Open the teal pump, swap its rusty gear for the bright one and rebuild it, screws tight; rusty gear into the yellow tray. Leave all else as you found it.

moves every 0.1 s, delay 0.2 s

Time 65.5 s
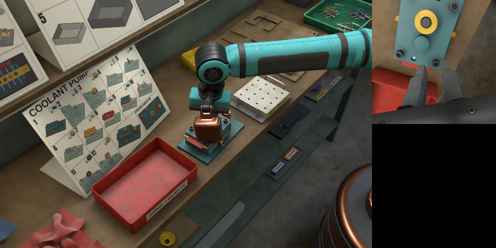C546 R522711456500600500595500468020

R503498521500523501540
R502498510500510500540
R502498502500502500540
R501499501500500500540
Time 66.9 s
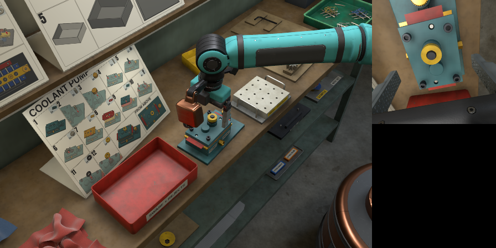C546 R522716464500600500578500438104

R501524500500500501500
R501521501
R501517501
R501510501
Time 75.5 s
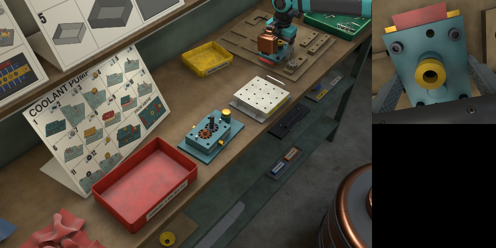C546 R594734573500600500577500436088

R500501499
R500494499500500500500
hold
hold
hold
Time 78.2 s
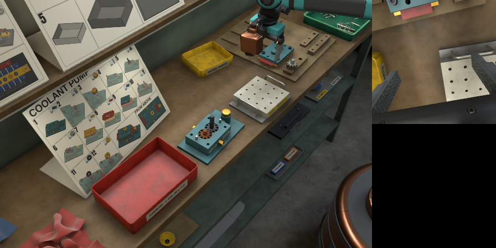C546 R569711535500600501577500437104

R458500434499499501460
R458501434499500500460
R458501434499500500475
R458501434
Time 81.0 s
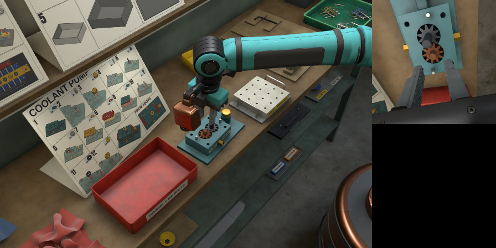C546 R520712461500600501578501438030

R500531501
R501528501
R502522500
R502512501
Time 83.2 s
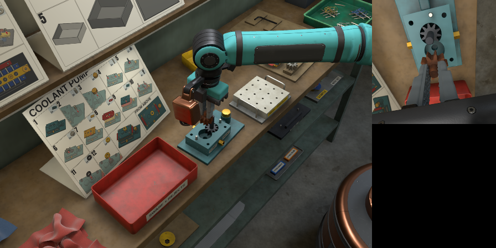C546 R520704462500600501579501439013

R508492549506501507500
R511497561508500509500
R512500566510500511500
R512501569511500512500
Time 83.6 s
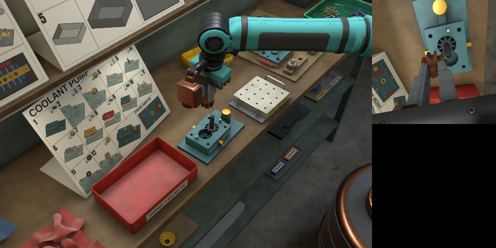C546 R522701478493600506578509438013

R513502569512500513500
R513502569513500514500
R513503569513500514500
R512503570512500513500
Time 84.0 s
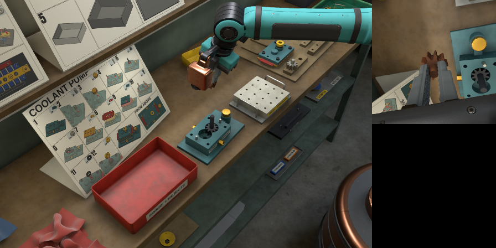C546 R526702502479596520575529441013

R511503571510500511500
R511503571508500508500
R510502571506500506500
R510504571
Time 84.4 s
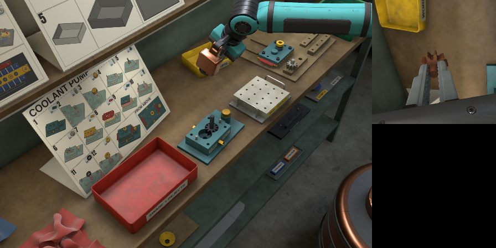C546 R530704527466589531570546446013

R508509568
R507516557
R505522543
R504526525
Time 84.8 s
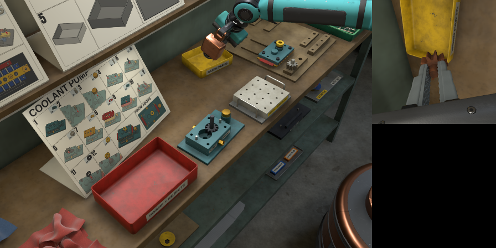C546 R533707551463587533569549447013

R502525513
R502517504
hold
R501501499
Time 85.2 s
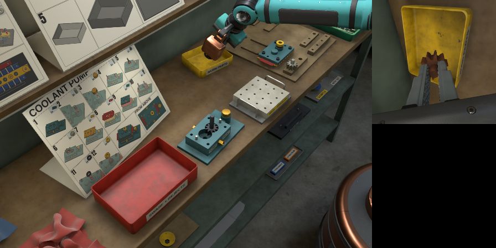C546 R533716558463587534569550447013

hold
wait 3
R501498498
hold
hold
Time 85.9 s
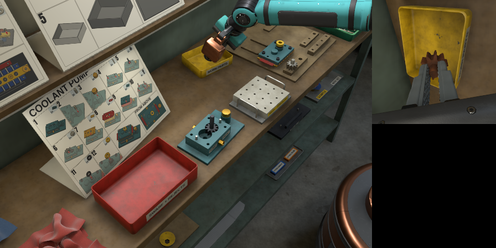C546 R533717558464587534569550447013

hold
R498503503498500498500
R496509506496500496500
R496517507495500494500
R497521505494500493500
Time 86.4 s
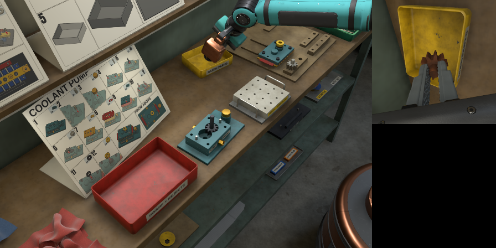C546 R533717558465588533569548446013

R499520502493500493500
R499519502492500492500
R499513502493500492500
R499509501494500493500
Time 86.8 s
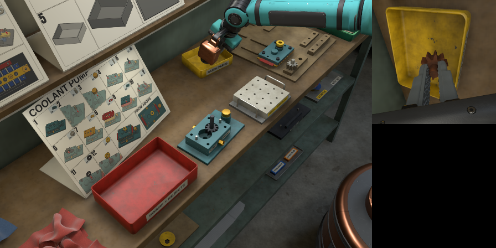C546 R532725560472593525573537443013

R499505500496500495500
R500502500497500497500
hold
hold
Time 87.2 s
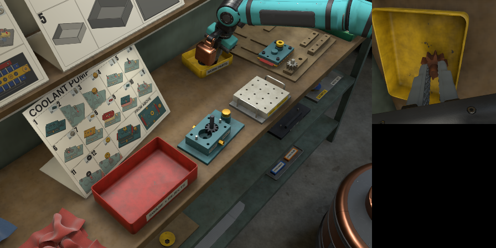C546 R531729560480596519576527441013

hold
R500499500500500500517
hold
hold
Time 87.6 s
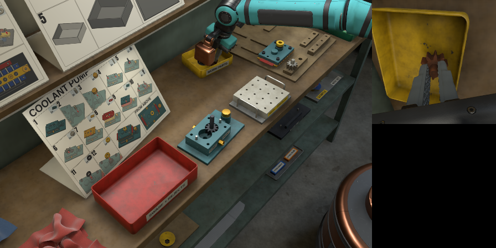C546 R531729561481597518576526440019

hold
R501498499501500501500
R502495498503500503500
R503490497505500506500
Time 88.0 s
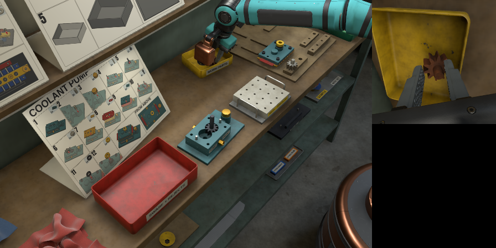C546 R531729561481596518576526440030

R504483497508500508500
R505477495509500510500
R511470490509500510500
R520466482508500509500
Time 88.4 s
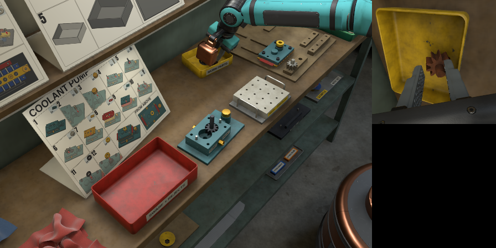C546 R532725560473593526573537443030

R529468474
R536474468501500501500
R541480467497500496500
R546483470494500493500
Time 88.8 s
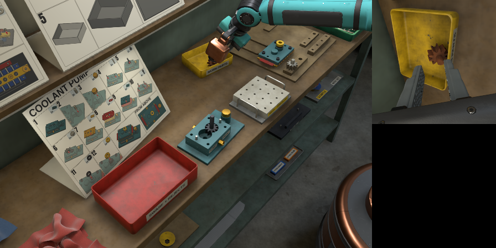C546 R540714552466588532570547446030

R555487478491500491500
R563491488489500489500
R569496498488500487500
R572499506487500486500
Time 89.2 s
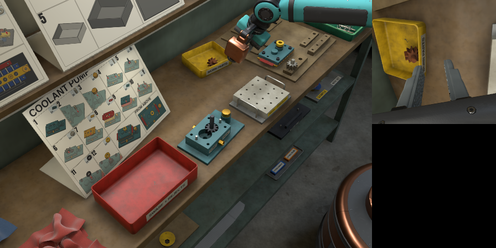C546 R559709543474594524574535442030

R573502511487500485500
R572502514487500486500
R567502514489500488500
R561501513491501490500
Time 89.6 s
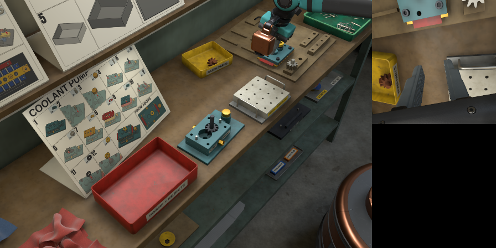C546 R584710546490599509578513439030

R549501511494501493500
R537501508
R521500505499500498500
R510500502
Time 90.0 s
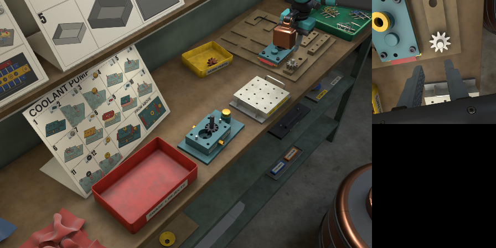C546 R602711550498600501579502438030

hold
hold
hold
R501509498
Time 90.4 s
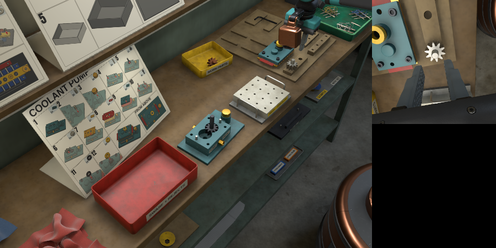C546 R605711551499600500579501438030

R500520498
R500531497
R500534498
R501532498
R501525499
